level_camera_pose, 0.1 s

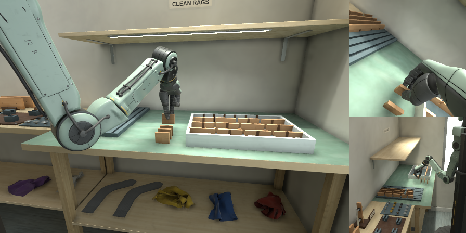R -32 213 762, 1 100 1, 16 -1 99, 4, tips 19 45 149, 31 67 150, 8 68 150, -13 46 71. Base. Camera 295, 0 28 96, 100 2 0
R492553440501600501516499599004t500500500i500500500m500500500r500500500 B500500500

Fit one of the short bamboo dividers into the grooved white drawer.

R493549441501600501520499598000t502516495i498491497m500493497
